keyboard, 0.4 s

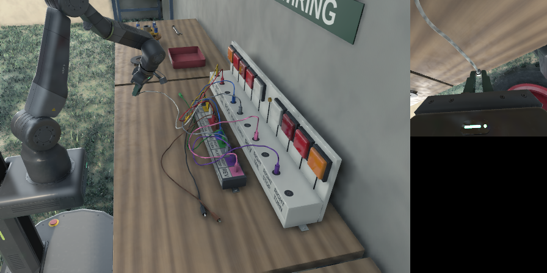R -301 655 1262, -45 87 19, -37 1 -93, 13. Base. Camera 1520, 0 58 82, 100 0 0

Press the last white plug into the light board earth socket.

> d35 r18 s101 k3 q17 l12 x13
